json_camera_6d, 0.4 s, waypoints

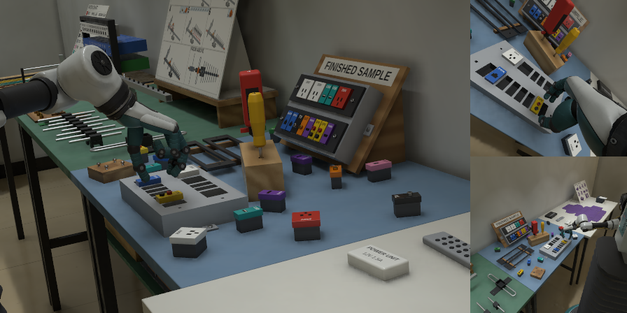R -135 26 1379, 10 96 25, 88 -21 42, 36, tips 15 22 125, 24 72 126, 6 73 125, -10 40 66, -21 39 59. Base. Camera 455, -10 -96 -25
{"arm": {"position": [-0.135, 0.026, 1.379], "rotation": [-0.458, -0.177, 0.871, 0.883, -0.205, 0.422], "gripper": 0.036, "thumb": [0.015, 0.022, 0.125], "index": [0.024, 0.072, 0.126], "middle": [0.006, 0.073, 0.125], "ring": [-0.010, 0.040, 0.066], "little": [-0.021, 0.039, 0.059]}, "base": [0.000, 0.000, 0.000]}

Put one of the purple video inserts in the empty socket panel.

{"arm": {"position": [-0.022, 0.003, 1.381], "rotation": [-0.725, -0.099, 0.682, 0.681, -0.250, 0.688], "gripper": 0.026, "thumb": [0.015, 0.023, 0.124], "index": [0.024, 0.071, 0.125], "middle": [0.006, 0.071, 0.125], "ring": [-0.010, 0.040, 0.066], "little": [-0.021, 0.039, 0.059]}, "base": [0.000, 0.000, 0.000]}
